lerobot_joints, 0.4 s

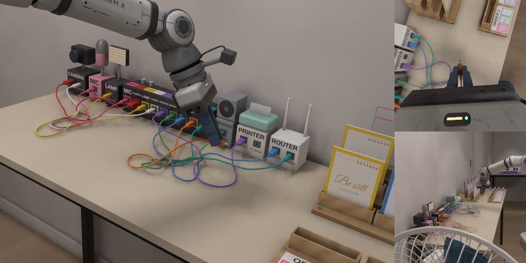R joints 41 9 101 -25 53 59, 411 -405 141, 2 -46 -89, -100 -4 0, 10. Torso joints 271. Camera -368 -555 508, 89 21 -41, 27 -96 8
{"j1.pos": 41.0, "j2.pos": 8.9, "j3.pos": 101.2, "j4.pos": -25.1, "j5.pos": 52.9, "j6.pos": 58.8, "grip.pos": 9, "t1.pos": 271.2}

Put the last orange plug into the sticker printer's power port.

{"j1.pos": 43.3, "j2.pos": 11.6, "j3.pos": 96.5, "j4.pos": -9.6, "j5.pos": 45.0, "j6.pos": 19.0, "grip.pos": 0, "t1.pos": 271.2}
